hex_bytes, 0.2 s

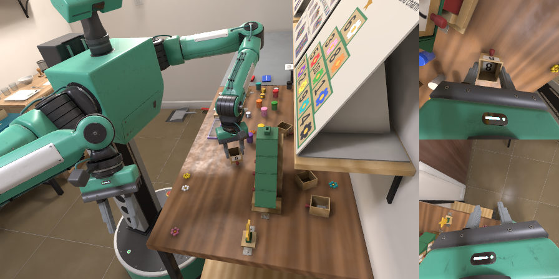R -255 451 339, 7 91 -42, -99 1 -15, 40. L 3 642 763, 1 100 0, -99 1 -17, 47. Base. Camera 697, -9 59 80, 99 14 0

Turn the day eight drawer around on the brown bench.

800800800800800800A367FD8167EE7FE803B34A9F800800800
